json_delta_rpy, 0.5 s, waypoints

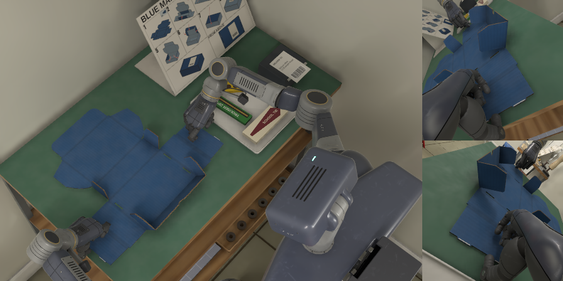R 569 -243 7, 0 4 -100, -5 100 4, 26, tips 16 18 106, 16 75 108, 6 43 74, -10 40 66, -22 39 60. L 545 233 5, 0 -4 -100, -5 100 -4, 26, tips 16 -19 106, 16 -76 107, 6 -44 74, -10 -40 66, -22 -39 60. Base. Camera -93 506 1604, 33 -40 -85, -75 -66 2

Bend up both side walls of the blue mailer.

{"right": {"position": {"x": -2.4, "y": 4.3, "z": -15.8}, "rotation": {"roll": 1.4, "pitch": 0.1, "yaw": -0.5}, "thumb": {"thumb_x": -0.2, "thumb_y": 0.8, "thumb_z": -0.5}, "index": {"index_x": -0.2, "index_y": 0.6, "index_z": 0.0}, "middle": {"middle_x": 0.0, "middle_y": 1.0, "middle_z": -0.4}, "ring": {"ring_x": -0.3, "ring_y": -0.2, "ring_z": -0.8}, "little": {"little_x": 0.3, "little_y": -0.4, "little_z": -1.0}}, "left": {"position": {"x": 0.2, "y": -3.7, "z": -11.2}, "rotation": {"roll": -1.8, "pitch": -0.1, "yaw": -0.5}, "thumb": {"thumb_x": 0.1, "thumb_y": 0.1, "thumb_z": 0.0}, "index": {"index_x": 0.0, "index_y": -0.1, "index_z": -0.1}, "middle": {"middle_x": 0.0, "middle_y": 0.3, "middle_z": -0.3}, "ring": {"ring_x": 0.0, "ring_y": 0.4, "ring_z": 0.0}, "little": {"little_x": 0.3, "little_y": -0.5, "little_z": -0.1}}, "base": {"forward": 0.2, "left": 0.1, "turn_left": 0.0}}
